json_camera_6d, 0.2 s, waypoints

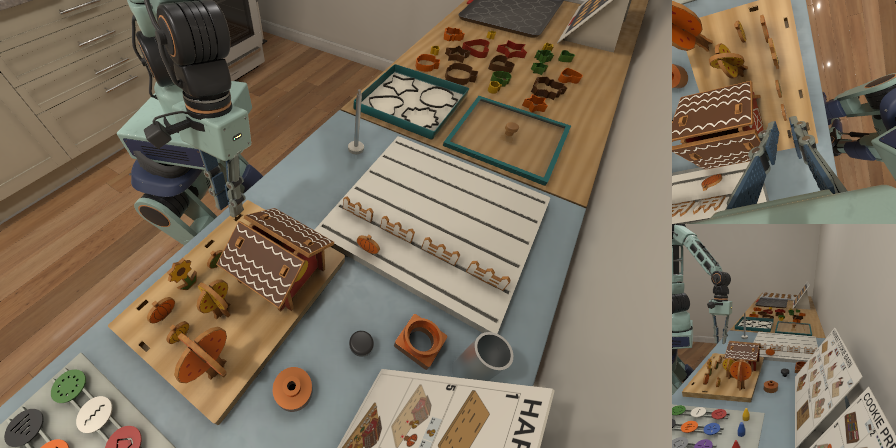R -196 -41 620, -8 70 71, -85 -42 32, 22. Base. Camera 609, 0 -61 -79
{"arm": {"position": [-0.196, -0.041, 0.620], "rotation": [-0.523, 0.580, -0.625, -0.849, -0.419, 0.321], "gripper": 0.022}, "base": [0.000, 0.000, 0.000]}

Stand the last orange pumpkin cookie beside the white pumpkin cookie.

{"arm": {"position": [-0.156, -0.072, 0.580], "rotation": [-0.286, 0.688, -0.667, -0.957, -0.243, 0.159], "gripper": 0.022}, "base": [0.000, 0.000, 0.000]}
